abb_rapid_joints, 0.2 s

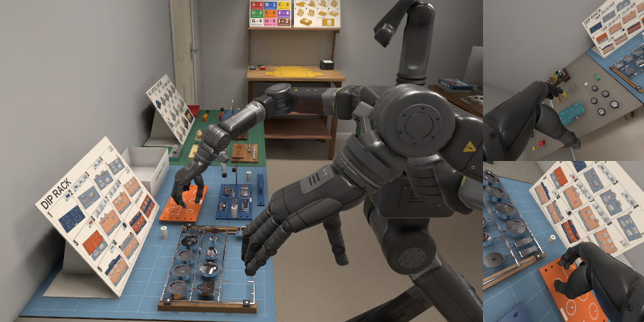R joints 83 43 -96 90 66 -43 29, 564 -161 71, -1 0 -100, 88 48 0, 30, tips 15 24 124, 23 69 125, 6 70 125, -10 40 67, -21 39 60. L joints 64 113 -34 116 106 -74 12, 305 473 371, 0 0 -100, -100 0 0, 96, tips 15 12 123, 21 -106 124, 4 -106 125, -13 -107 122, -28 -104 102. Torso joints 301. Base. Camera 365 869 687, 3 -91 -42, -100 -3 0
T_ROB_R: MoveAbsJ [82.5,42.9,-96.5,90.0,65.9,-43.2,28.9], vmax, fine, tool0;
T_ROB_R: g_MoveTo 30.5;
T_ROB_R: Set_thumb [15.0,24.2,123.8];
T_ROB_R: Set_index [23.5,69.4,124.9];
T_ROB_R: Set_middle [6.3,69.9,124.9];
T_ROB_R: Set_ring [-10.2,40.3,66.7];
T_ROB_R: Set_little [-21.4,39.0,60.0];
T_ROB_L: MoveAbsJ [64.0,113.4,-34.5,115.8,106.2,-74.3,11.9], vmax, fine, tool0;
T_ROB_L: g_MoveTo 96.0;
T_ROB_L: Set_thumb [15.0,12.0,123.1];
T_ROB_L: Set_index [21.1,-105.6,124.2];
T_ROB_L: Set_middle [4.0,-106.2,125.3];
T_ROB_L: Set_ring [-12.6,-106.9,121.5];
T_ROB_L: Set_little [-28.2,-104.4,102.2];
Set_torso [300.6];
Set_base [0.0,0.0,0.0];

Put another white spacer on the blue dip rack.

T_ROB_R: MoveAbsJ [82.0,32.1,-94.9,80.3,60.6,-47.1,38.6], vmax, fine, tool0;
T_ROB_R: g_MoveTo 30.6;
T_ROB_R: Set_thumb [15.2,23.9,123.9];
T_ROB_R: Set_index [23.5,69.3,125.0];
T_ROB_R: Set_middle [6.3,68.9,124.9];
T_ROB_R: Set_ring [-10.2,40.3,65.7];
T_ROB_R: Set_little [-21.2,39.8,59.4];
Set_base [-0.1,-0.1,0.0];
